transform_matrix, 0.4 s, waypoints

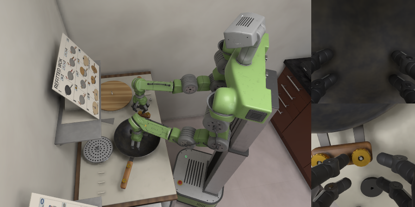R 542 -41 108, 0 0 -100, 100 -1 0, 34, tips 18 -25 146, 18 25 146, -18 25 147, -18 -25 146. L 486 171 32, 0 0 -100, -3 100 0, 73, tips 18 43 147, 18 -46 147, -18 -43 147, -18 44 147. Base. Camera 200 825 1327, 16 -61 -78, -96 -29 2
right matrix: 0.008 1.000 -0.001 0.542 1.000 -0.008 -0.001 -0.041 -0.001 -0.001 -1.000 0.108; gripper: 0.034; thumb: 0.018 -0.025 0.146; index: 0.018 0.025 0.146; middle: -0.018 0.025 0.147; ring: -0.018 -0.025 0.146
left matrix: -1.000 -0.028 -0.003 0.486 -0.028 1.000 -0.001 0.171 0.003 -0.001 -1.000 0.032; gripper: 0.073; thumb: 0.018 0.043 0.147; index: 0.018 -0.046 0.147; middle: -0.018 -0.043 0.147; ring: -0.018 0.044 0.147
base: 0.000 0.000 0.000

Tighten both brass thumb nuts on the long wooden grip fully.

right matrix: -0.007 1.000 0.002 0.541 1.000 0.007 0.004 -0.041 0.004 0.002 -1.000 0.130; thumb: 0.018 -0.024 0.146; middle: -0.018 0.025 0.146; ring: -0.018 -0.026 0.147
left matrix: -0.999 -0.044 -0.002 0.485 -0.044 0.999 -0.003 0.172 0.002 -0.003 -1.000 0.101; gripper: 0.071; index: 0.018 -0.044 0.147; ring: -0.018 0.043 0.146
base: 0.000 -0.001 0.000
